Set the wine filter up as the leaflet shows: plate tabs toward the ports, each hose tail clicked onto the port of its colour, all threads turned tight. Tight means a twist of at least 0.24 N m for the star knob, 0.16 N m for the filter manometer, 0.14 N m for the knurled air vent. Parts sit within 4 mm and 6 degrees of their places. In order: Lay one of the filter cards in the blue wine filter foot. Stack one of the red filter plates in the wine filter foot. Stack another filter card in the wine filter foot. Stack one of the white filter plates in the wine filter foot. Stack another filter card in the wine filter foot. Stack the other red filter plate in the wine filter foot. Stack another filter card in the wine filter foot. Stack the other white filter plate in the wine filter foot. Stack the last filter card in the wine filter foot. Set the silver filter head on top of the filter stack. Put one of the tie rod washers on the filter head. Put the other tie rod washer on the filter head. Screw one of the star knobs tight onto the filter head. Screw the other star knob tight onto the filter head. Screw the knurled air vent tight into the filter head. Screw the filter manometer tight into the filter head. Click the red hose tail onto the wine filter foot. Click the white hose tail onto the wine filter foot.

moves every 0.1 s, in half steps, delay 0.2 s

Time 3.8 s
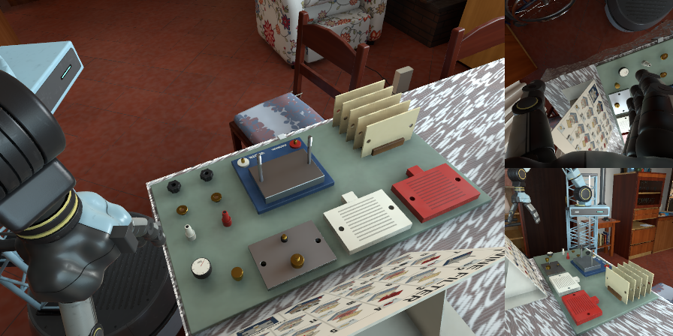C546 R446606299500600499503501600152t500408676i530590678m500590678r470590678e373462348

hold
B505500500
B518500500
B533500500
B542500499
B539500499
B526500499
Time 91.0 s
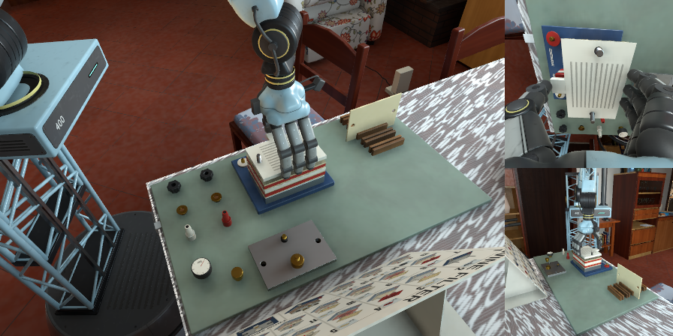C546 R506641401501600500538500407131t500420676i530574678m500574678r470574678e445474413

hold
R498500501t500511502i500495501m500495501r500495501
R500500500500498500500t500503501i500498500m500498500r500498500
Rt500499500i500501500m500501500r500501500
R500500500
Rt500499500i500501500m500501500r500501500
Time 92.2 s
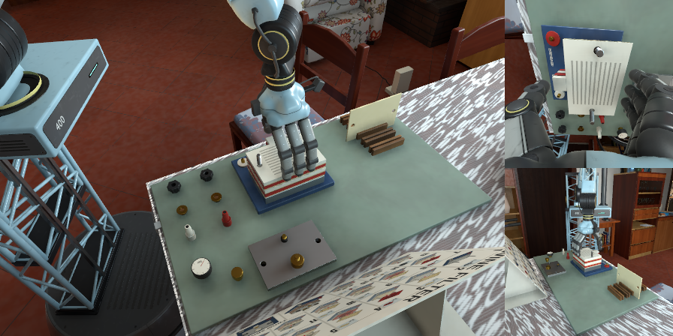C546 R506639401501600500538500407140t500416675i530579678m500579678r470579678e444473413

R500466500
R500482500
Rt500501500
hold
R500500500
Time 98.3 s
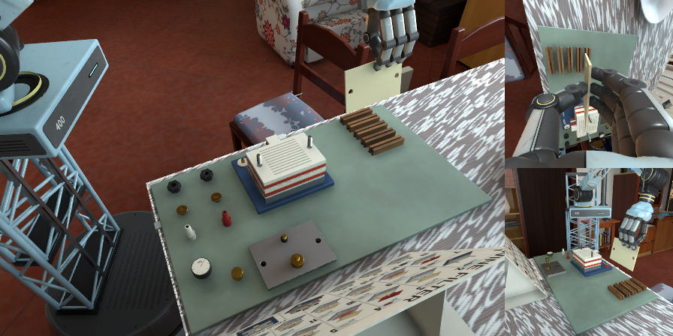C546 R568610439514594468535465413000t500488675i530509678m500509678r470509677e457497449

R426520472459500485500
R425520475459500485500
R424520473460502486500
R423522471460502486500
R423522471459500485500
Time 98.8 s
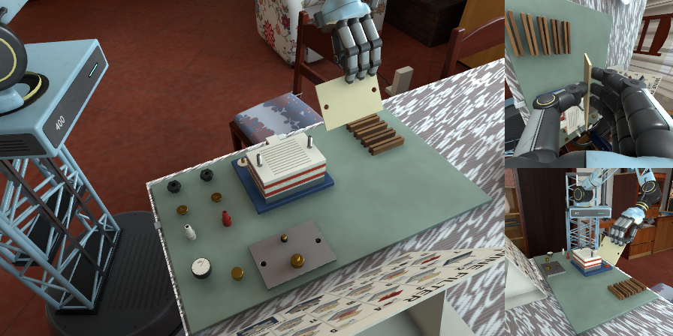C546 R550614432526576440529435430000t500488675i530509678m500509678r470509677e440495473

R421522470458500483500
R421520470458500483500
R425520470459500485500e429612609
R427520469459500485500e432622598
R429522470461502484500e431632590
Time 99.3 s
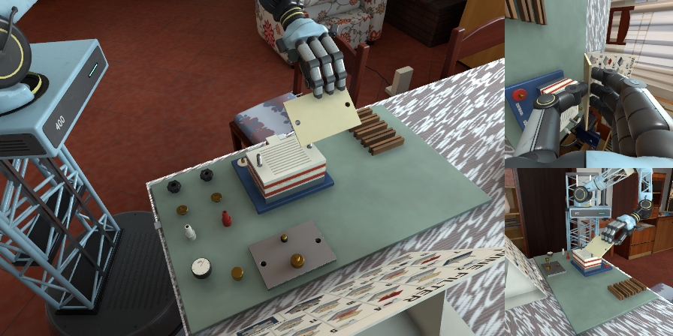C546 R531619424534549419518413455000t500488675i530509678m500509678r470509677e422511501

R429524470462502486500e432638578
R430526472462500487500e434644566
R435528472464500486500e441640552
R454532478475500490500e460614533
R476536487487500495500
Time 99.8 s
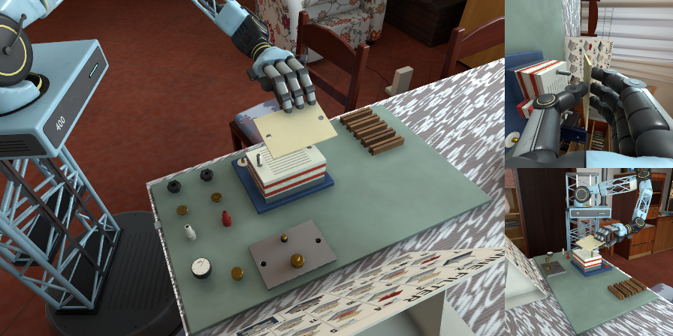C546 R514624417538517409507401485000t500488675i530509678m500509678r470509677e406543522

R492524493495502498500
hold
hold
hold
R500512500
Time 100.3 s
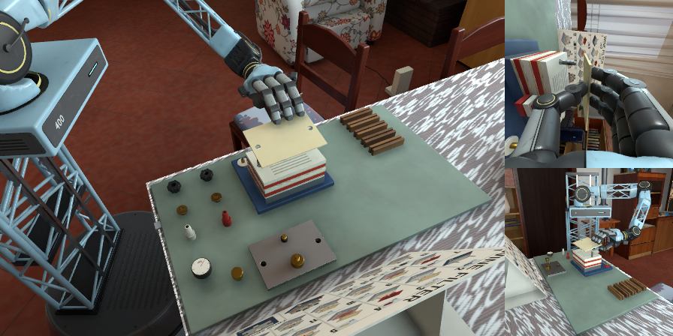C546 R509630414537507408503400494000t500488675i530509678m500509678r470509677e400560527

R503524501
R502528499
R500524500501500502500
R499520498504500503500
R500516500506500504500
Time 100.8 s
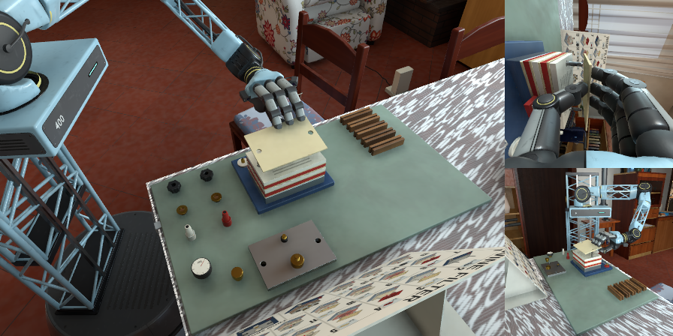C546 R509634414537507407503400494000t500488675i530509678m500509678r470509677e401563527

R501510497511500504500
R500502500511500504500
R500500500508500503500
R500500500
hold
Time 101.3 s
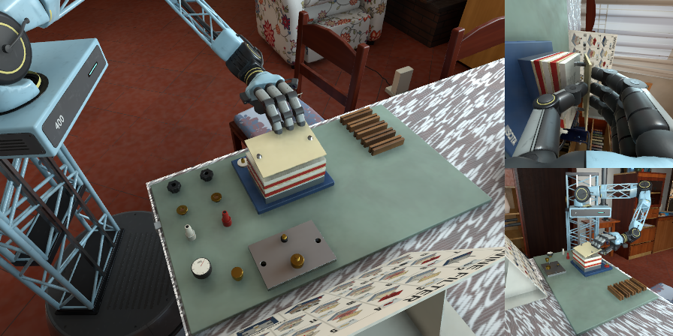C546 R509637414537514408506401488000t500488675i530509678m500509678r470509677e403560526

hold
Rt500509496i500495498m500495498r500496498
Rt500500501i500499500m500499500r500499500
R500500500500498500500t500499500i500501500m500501500r500501500
R498500501
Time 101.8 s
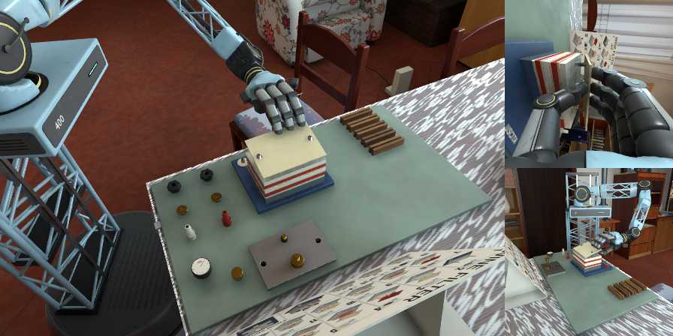C546 R509637414537515408506401487000t500487675i530510678m500509678r470509678e404558525

R492496515500500500500t500500499i500501499m500501499r500501499
R486490531t500499499i500501499m500501499r500501499
R483468542t500495499i500505500m500505500r500505500e477456503
R485446537499500503500t500491500i500510500m500510500r500510501e473438500
R489438505500498522500t500488501i500512501m500513501r500513501e487420491
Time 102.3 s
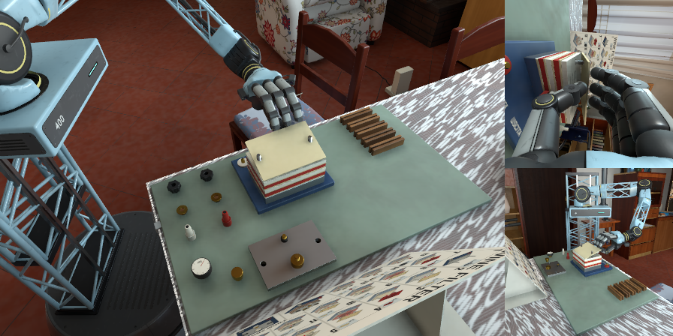C546 R507636418537515408506401487003t500485675i530512677m500511677r470511677e401557526

R495446471501494542500t500487501i500513501m500513501r500513501e512396474
R497462439502488562500t500487500i500512500m500513500r500513500
R498486423501482575500t500487500i500512500m500512500r500512500
R498500414502476581500t500487500i500512500m500512500r500512500
R500504411503472583500t500487500i500512500m500512500r500512500
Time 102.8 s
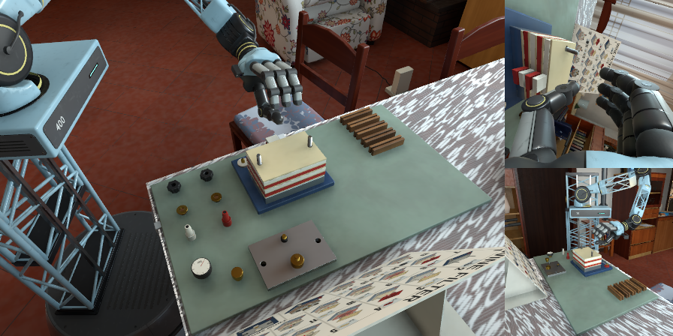C546 R505624414536527411538409488036t500469676i530528678m500528678r470528678e401534521

R499504411505468578500t500487500i500512500m500512500r500512500e583380392
R498504419504466572500t500487500i500512500m500512500r500512500e574390388
R497504426506466566500t500487500i500512500m500512500r500512500e566402385
R499502431507466559500t500487500i500512500m500512500r500512500e556414388
R499502436508466552500t500487500i500512500m500512500r500512500e549422387
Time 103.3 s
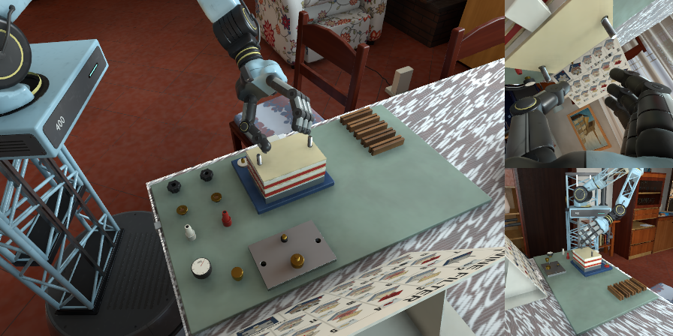C546 R505626393532553421589454505072t500451676i530546678m500546678r470546678e421505498

R498504441507468546500t500488500i500512500m500512500r500512500
R500502446506470539500t500491500i500510500m500509500r500509500
R501502453506472535500r500506500
R498502456507472532500
R498502456507472532500
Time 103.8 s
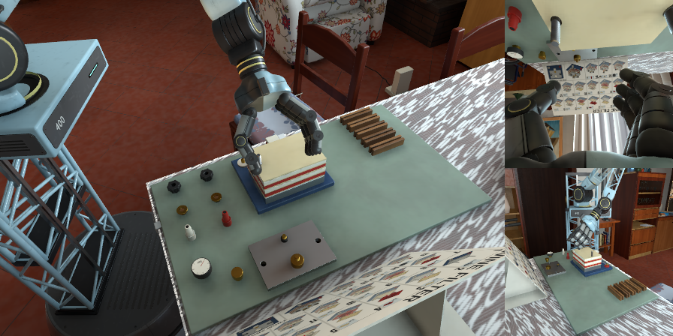C546 R505627379527569433595493531104t500435676i530563679m500562678r470562678e433487471

R498502454506472530500
R500502455506470530500e515466403
R498504456508470530500e511472410
R501504457510470529500e508474404
R499504458509470527500e508476407
